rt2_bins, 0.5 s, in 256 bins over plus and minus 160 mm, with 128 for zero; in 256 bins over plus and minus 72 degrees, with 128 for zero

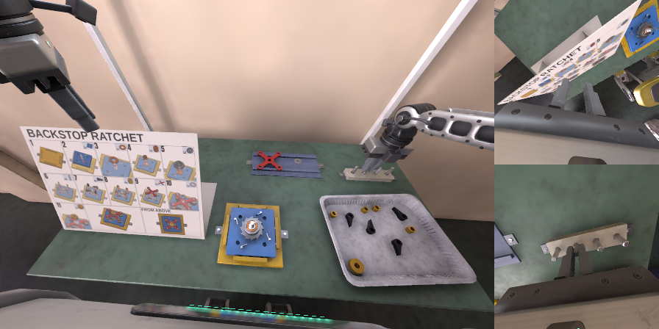R 508 -396 50, 0 0 -100, -1 -100 0, 9. L 345 304 331, 0 0 -100, -73 -68 0, 30. Base. Head 4 50. Camera 117 5 502, 64 4 -77, 7 -100 0

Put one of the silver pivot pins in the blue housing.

0 126 133 160 128 128 129 254 128 128 128 128 128 128 186 128 128 128 128 128
